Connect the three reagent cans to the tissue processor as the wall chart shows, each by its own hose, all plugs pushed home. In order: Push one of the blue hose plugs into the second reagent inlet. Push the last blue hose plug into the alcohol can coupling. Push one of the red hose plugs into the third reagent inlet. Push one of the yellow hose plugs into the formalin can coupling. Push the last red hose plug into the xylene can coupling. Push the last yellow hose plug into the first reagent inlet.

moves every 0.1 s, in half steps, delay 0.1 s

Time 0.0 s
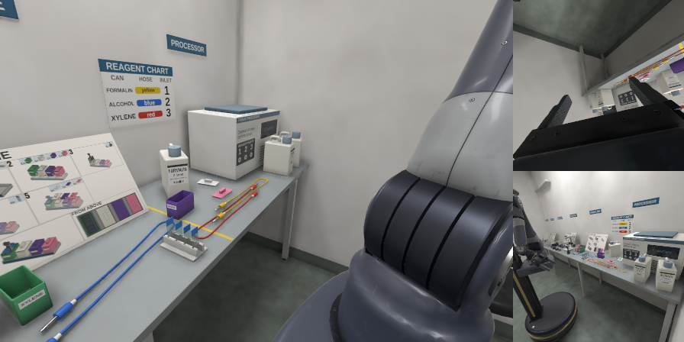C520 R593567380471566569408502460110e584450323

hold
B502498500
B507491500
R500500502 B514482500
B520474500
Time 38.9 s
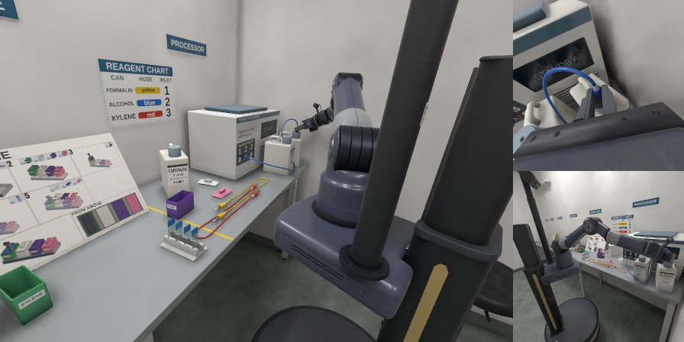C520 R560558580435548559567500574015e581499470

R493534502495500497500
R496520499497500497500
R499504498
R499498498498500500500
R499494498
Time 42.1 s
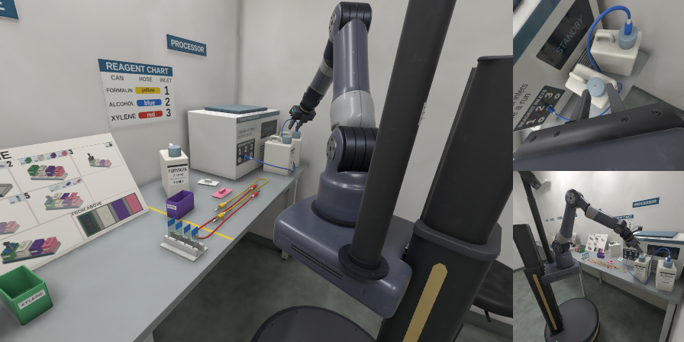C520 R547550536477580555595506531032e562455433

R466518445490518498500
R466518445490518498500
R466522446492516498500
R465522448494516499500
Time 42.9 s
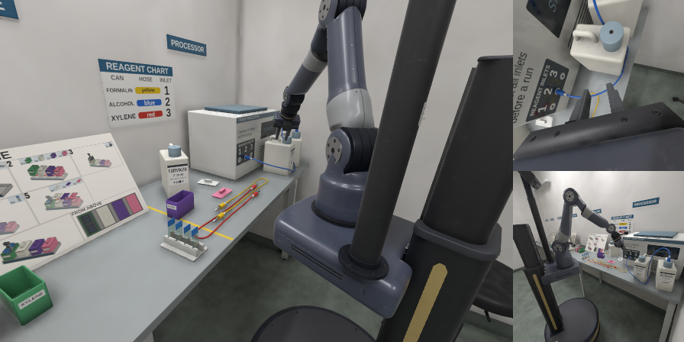C520 R532560513493587549600505506032e552452425

R468528445496516499500
R468530443496514499500
R468530443494514499500
R468532443494516499500
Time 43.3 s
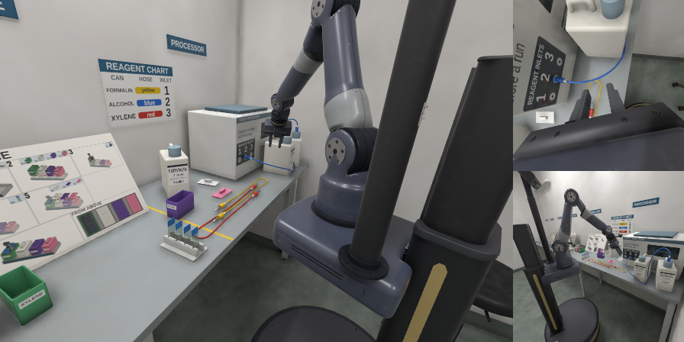C520 R524566501500588547600503495032e547452423

R467534441496518499500
R465536440498518500500
R464538438498518500500
R463540433499518498500
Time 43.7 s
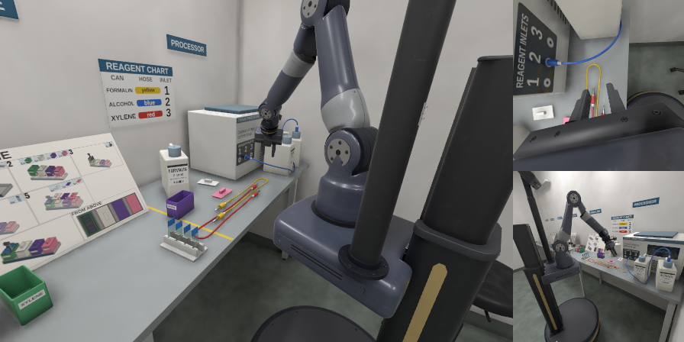C520 R517574488507589545598501482032e539453422

R459544430500520498500
R458546428502520500500
R460550427502520500500
R464552428502520499500
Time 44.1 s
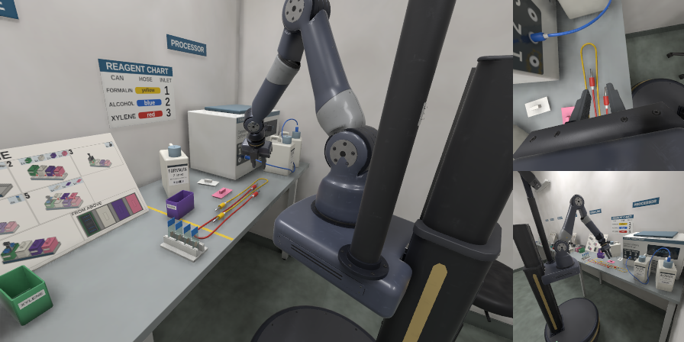C520 R507584473515588544595500468032e525458420

R473548442504516499500
R483544459504512499500
R496536481502508500500
R502526499
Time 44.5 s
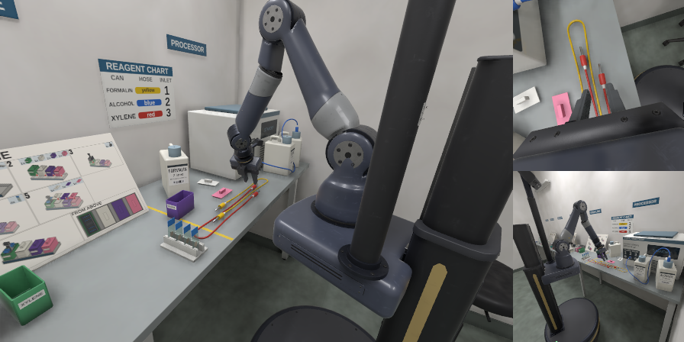C520 R502594462522586545590500457032e514465419

R505514505
hold
hold
hold
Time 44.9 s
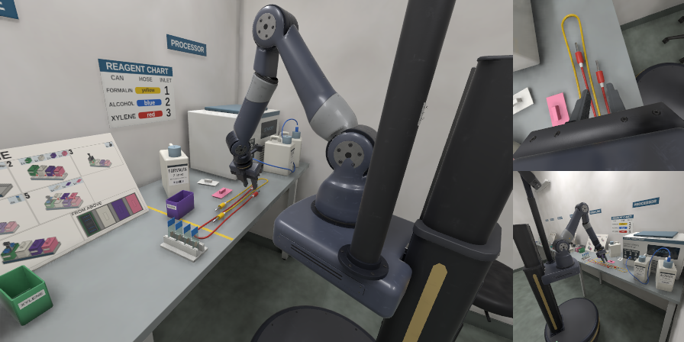C520 R502597463522587545590500457032e513466420

hold
hold
hold
R503500503
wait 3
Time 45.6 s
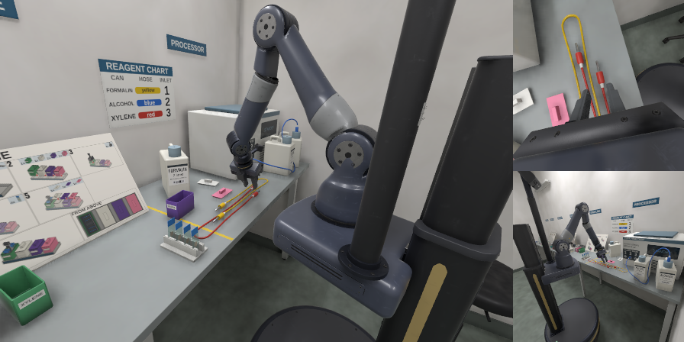C520 R503597463521587545590500457032e513466421

R507510506500502500490
R513524513500504500500
R518534521500506500500
R517538523
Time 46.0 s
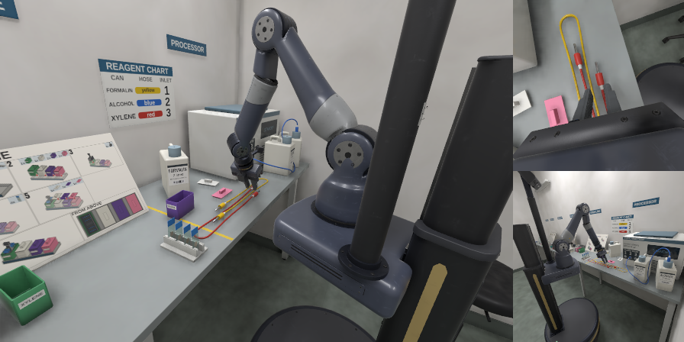C520 R504600465522587544589500455022e511470425

R516538520500504500500
R514532518
R511524513
R506516508
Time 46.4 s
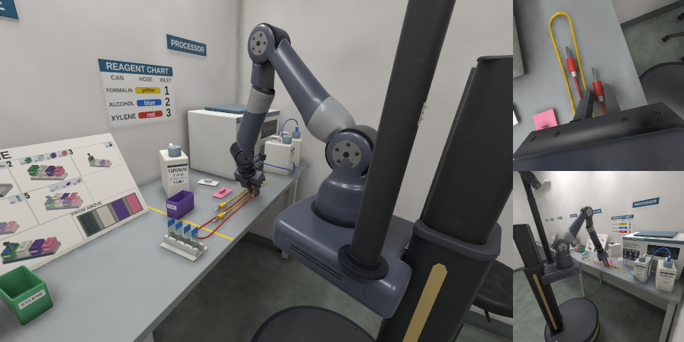C520 R507608469524587544588500453022e509476431

R503508505
hold
hold
R502500499500500500478
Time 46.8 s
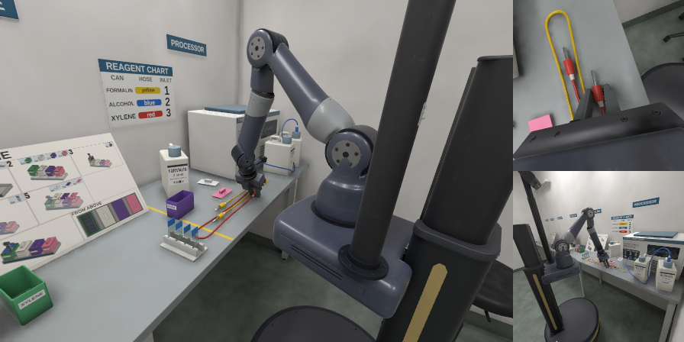C520 R508610470524587544588500453022e509477432

hold
R500500500
hold
hold
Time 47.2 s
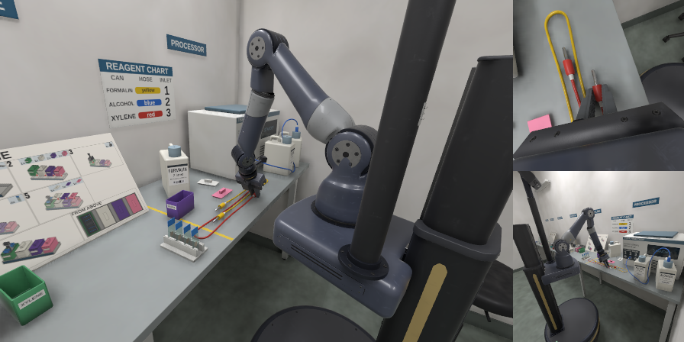C520 R508610470524587544588500453015e509477431

R500498500
R502494500
R502488500
R502480500
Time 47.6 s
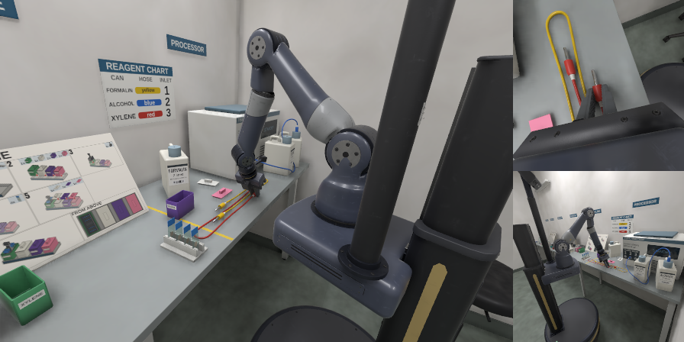C520 R508608470524587544588500453015e509476431

R502472500
R502470500
R502478500
hold
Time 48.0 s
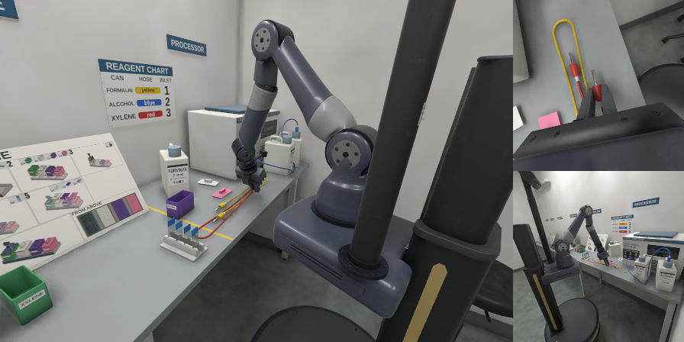C520 R508603470524587544588500453015e512472429

hold
R500500498
R500496500
R501480502500498500500
R504460507500494500500
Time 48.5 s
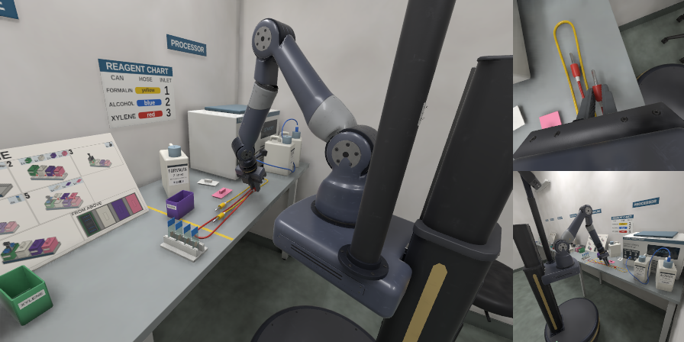C520 R508602470524587544588500453015e513470428

R509446521499486498500
R514438536495478497500
R516440545495472497500
R517444549497468497500
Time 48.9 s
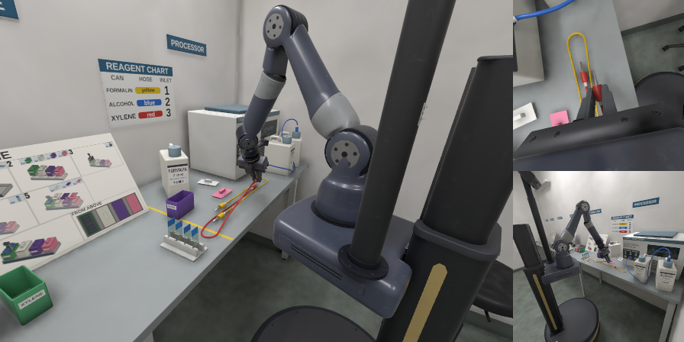C520 R510591476519588544594497465014e525461426

R517448549497468495500
R515452547499470496500
R516454545499470496500
R516456543499470498500
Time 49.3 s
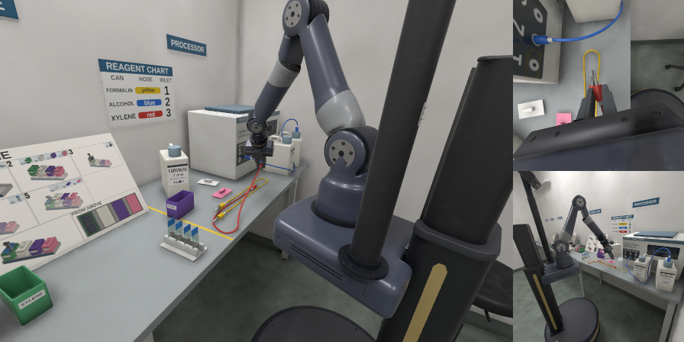C520 R513580486511588545599494487015e535456425

R516458543500472498500
R515462541501474496500
R515464541501474496500
R515466541503472497500
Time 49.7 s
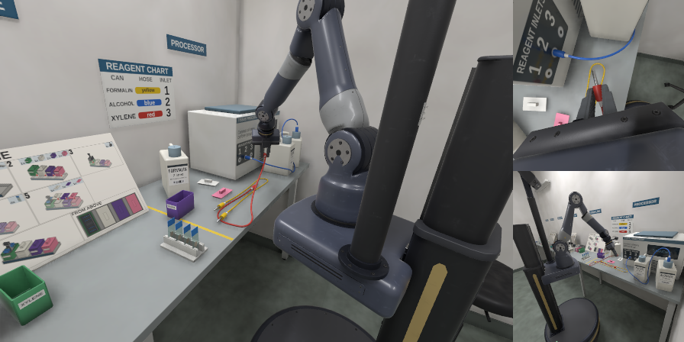C520 R516572495503589546599492508015e542453424

R515470539503472497500
R513474538503474497500
R511480538503474497500
R508486535503472497500
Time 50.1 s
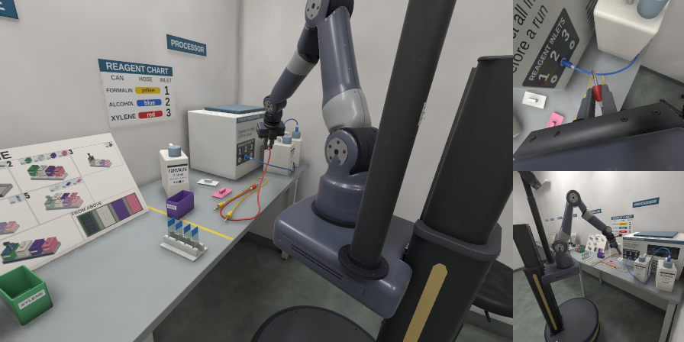C520 R519566503496588547596491526015e546453424

R506494534503472495500
R504500536505472495500
R503506538503474497500
R503510540503474497500
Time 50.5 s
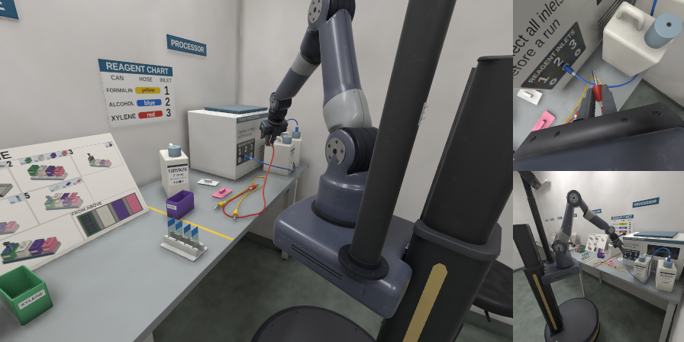C520 R520565512487587547587487547015e548455429

R502512542505474497500
R502514542505474497500
R501518539505474497500
R499522537507476498500
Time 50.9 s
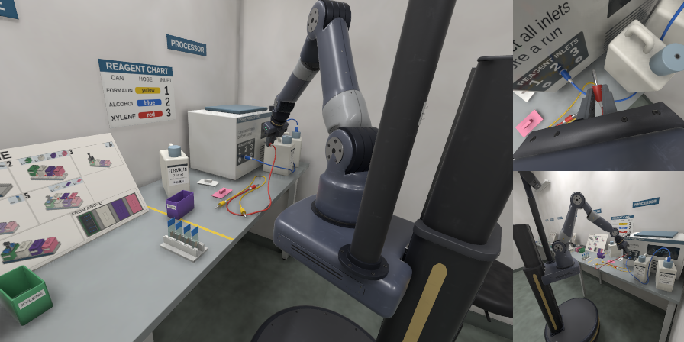C520 R520568521480586546576484563015e549459437

R497528530506474499500
R493536521504474499500
R486544507503472497500
R479550495503470495500
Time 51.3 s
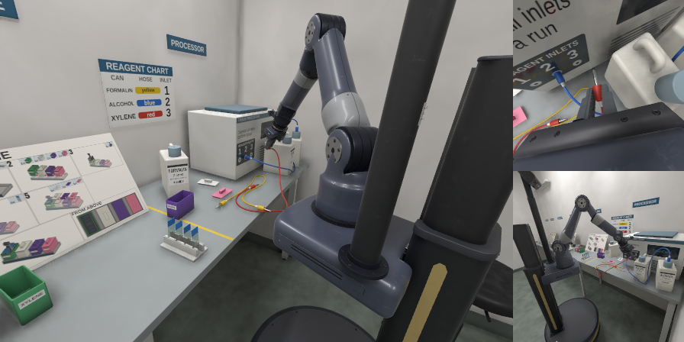C520 R519575527472585545563481576015e549465445

R474548488503472497500
R473542485500478498500
R473528491499486498500
R478512499
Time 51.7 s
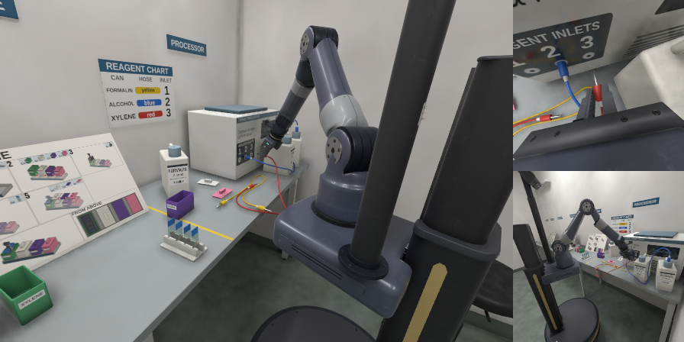C520 R513585525466585539547480586015e546471450

R487500501500498500500
hold
hold
hold
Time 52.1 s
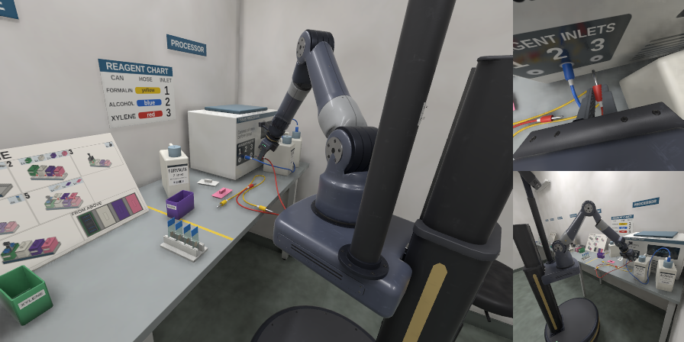C520 R510586526465586539546480587015e545471451

hold
hold
hold
hold
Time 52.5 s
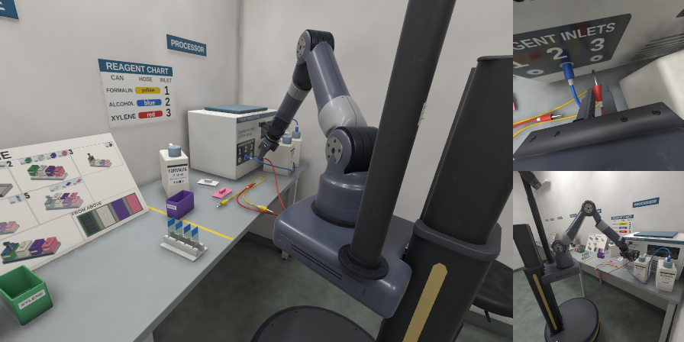C520 R510586525465586539546480586015e545471451

hold
hold
hold
hold
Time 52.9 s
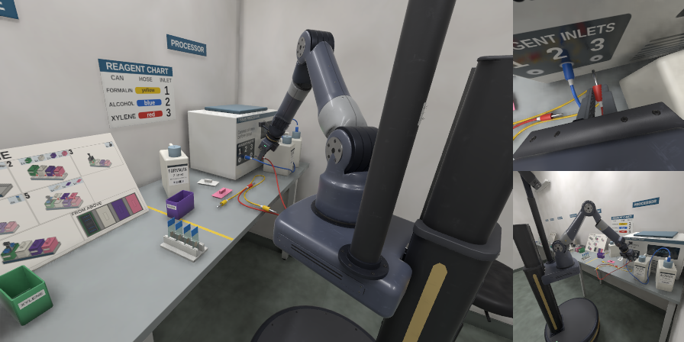C520 R510586525465586539546480586015e545471451

R500500500
R499498506
R499498512500498498500
R497498514
R495498513
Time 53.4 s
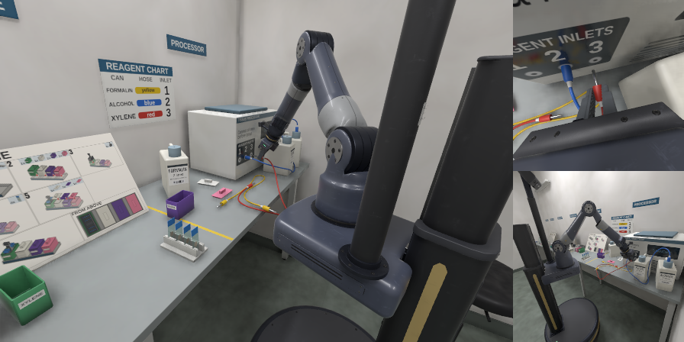C520 R510586527466586538545479587015e545472452

R493498511
R492498508
R492498506
R491498504
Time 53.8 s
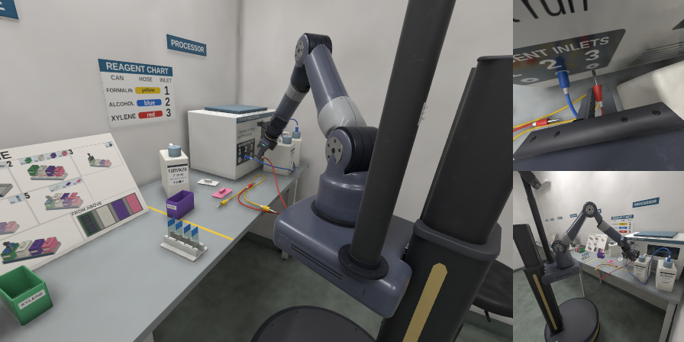C520 R508586530466586538545479587015e544474453

R491498504
R491498504
hold
R498498500
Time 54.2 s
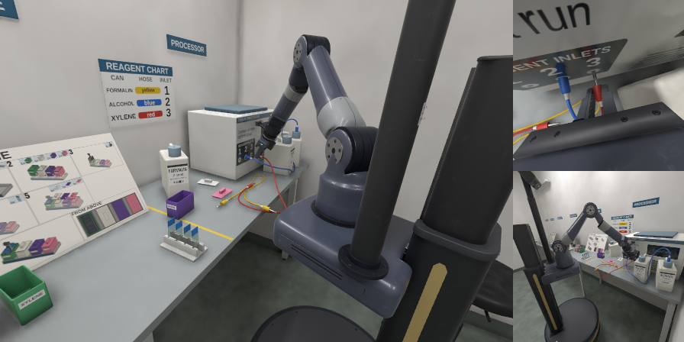C520 R506586531466586538545479587015e543475453

R500498498
hold
hold
R500498498498498500500
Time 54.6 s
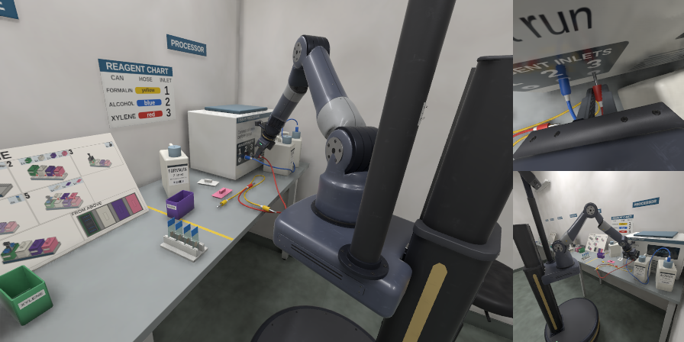C520 R506586531466586538545479587015e543475453

R498498500
R491500504500500500500
R484500508
R479500509
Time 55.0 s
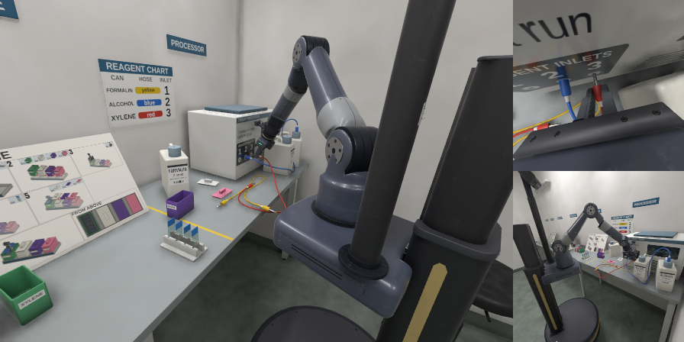C520 R505586532466586538545479587015e542475454

R477502511
R479504511501500502500
R476506513503498505500
R472506516501498502500
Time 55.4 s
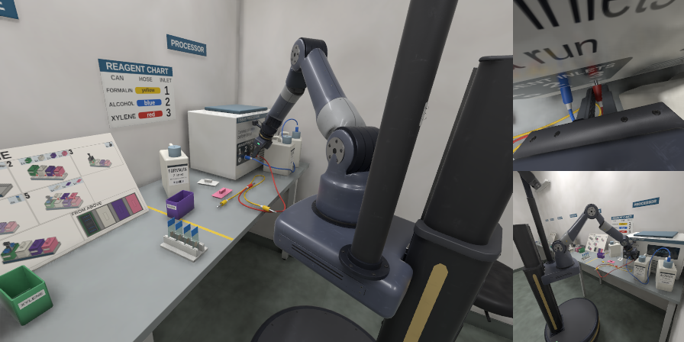C520 R503586533466586538545480587015e541477455

R470506515500500500500
R470506515503500503500
R472504514504498507500
hold
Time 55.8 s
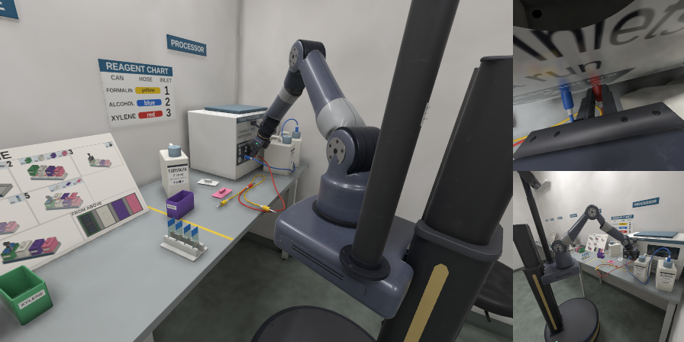C520 R501586534467587537545480587015e540478455

R477504511503498505500
R486502505
R496498501503498503500
R501498496
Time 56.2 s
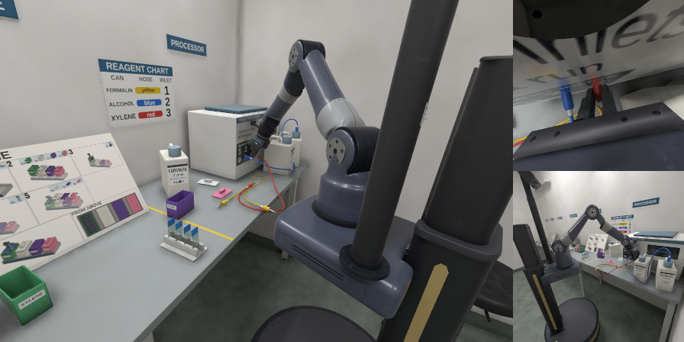C520 R501586534467587537545479587015e540477454

R501496496
R501496494
hold
hold
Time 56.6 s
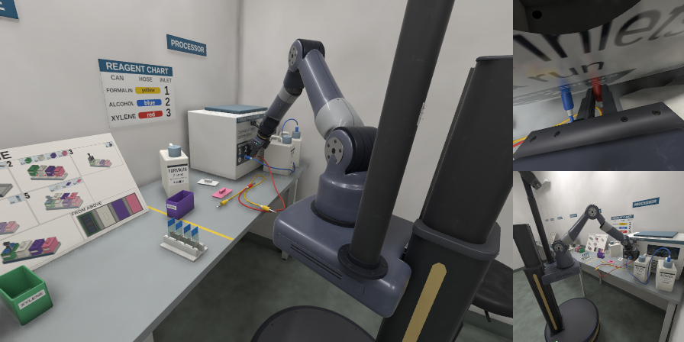C520 R501586534467586538545479587015e540477454

hold
hold
hold
hold
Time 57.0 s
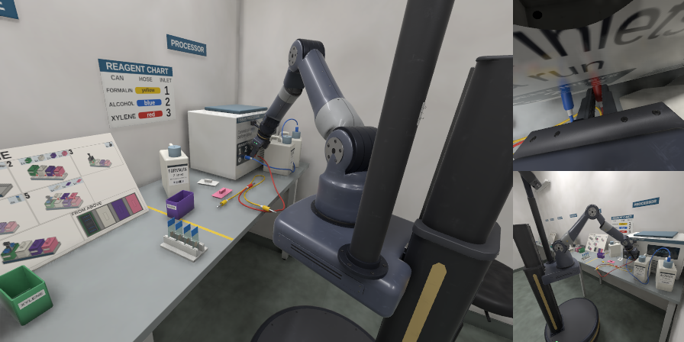C520 R501586534467586538545479587015e540477454

hold
hold
hold
R503496495500500502517
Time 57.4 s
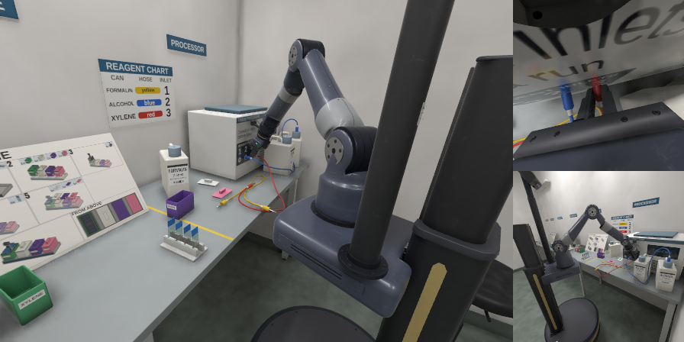C520 R501586534467586538545479587015e540477454

hold
hold
hold
hold
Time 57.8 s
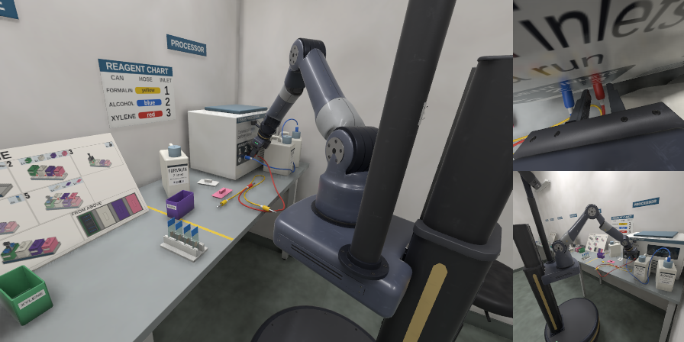C520 R501586534466586538545479587032e540477454

hold
R508482492
R516462483
R522446470499500498500
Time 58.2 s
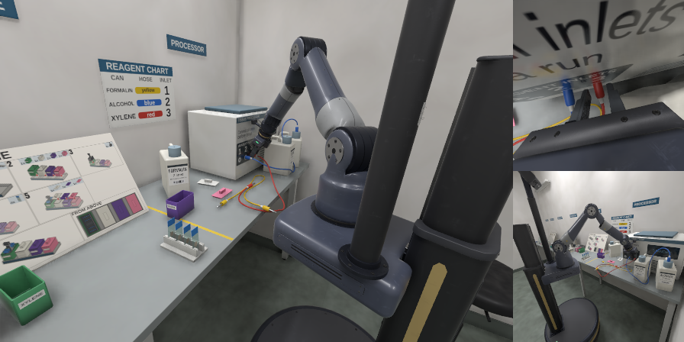C520 R502583533466586538545479587032e541476453

R523442456495500495500
R519456439488500489500
R514478423481500483500
R510500414477502478500
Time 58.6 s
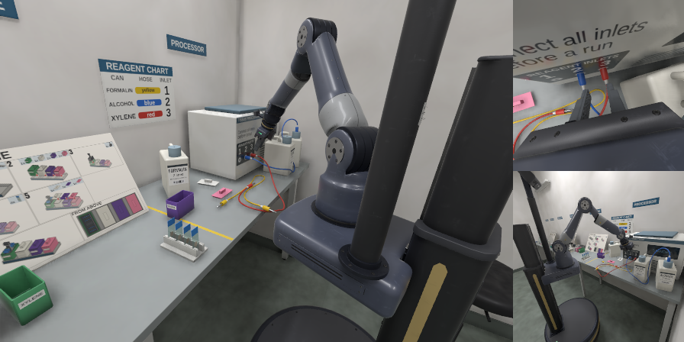C520 R507573519473591531543483589032e544464442

R508516407476504474500
R504528400474504471500
R502534398474504471500
R504534398475506469500
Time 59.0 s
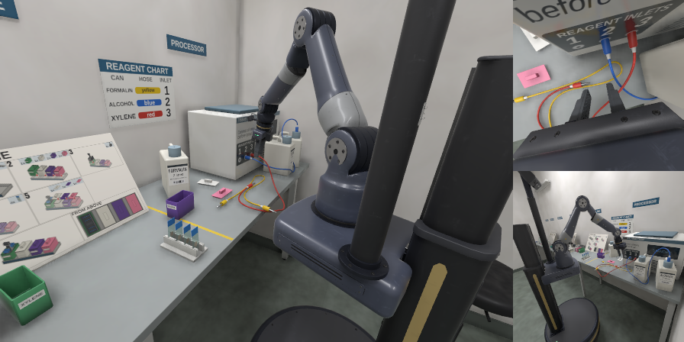C520 R508578498494599513543491590032e538462437

R503532402476506470500
R505530401476504470500
R505530401478504470500
R506530399478506470500
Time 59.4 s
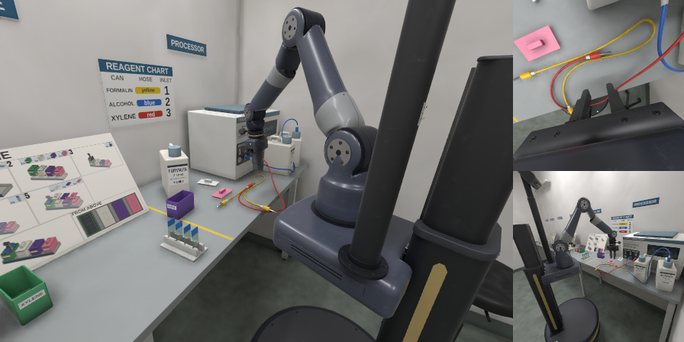C520 R508585476517598496545496589032e530464434

R505528401478506470500
R505526401478506470500
R505526404480506473500
R507526421483504477500
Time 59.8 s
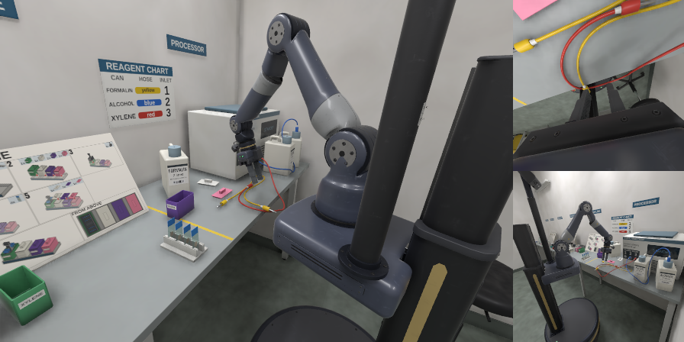C520 R509591455538590479549499587032e520469432

R509526438488504483500
R512526460492502490500
R512522482
R510512494
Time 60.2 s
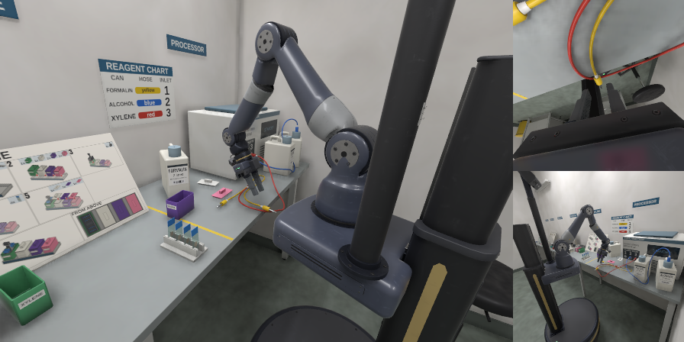C520 R511596446545585473550500587032e514473433

R504502499500502500500
hold
R502500500500500500500
hold
hold
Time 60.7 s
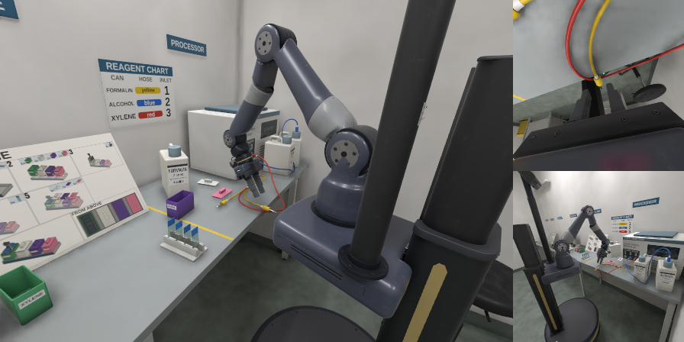C520 R511597446546585473551500586032e514473433

R500498500
hold
R502500499500500502492
R509510496494500507500
R518522494488498514500
R523532491486498517500
